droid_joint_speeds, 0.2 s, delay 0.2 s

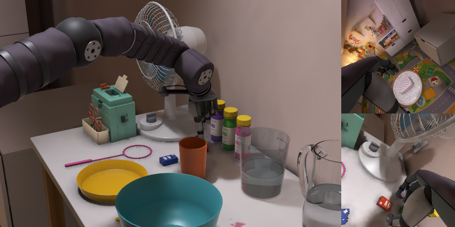R joints 66 54 3 42 12 32 -50, 365 -911 784, -7 -12 -99, 86 -51 0, 27, tips 15 12 139, 15 72 140, 6 35 80, -9 32 70, -22 32 62. L joints -82 51 -62 95 12 34 24, 593 -53 1063, 0 0 -100, -100 0 0, 114, tips 15 24 137, 21 -109 141, 4 -109 141, -13 -110 136, -28 -111 118. Torso joints 500. Camera -800 -230 1421, 82 -41 -40, -46 -89 -2

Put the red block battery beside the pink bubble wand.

[-0.01, 0.15, 0.01, -0.17, -0.03, 0.01, 0.02, 0.77, 0.000, 0.000, 0.000, 0.000, 0.000, 0.000, 0.000, 0.000, 0.000, 0.000, 0.000, 0.000, 0.000, 0.000, 0.000, 0.00, 0.00, 0.00, 0.00, 0.00, 0.00, 0.00, 0.00, 0.000, 0.000, 0.000, 0.000, 0.000, 0.000, 0.000, 0.000, 0.000, 0.000, 0.000, 0.000, 0.000, 0.000, 0.000, 0.000]
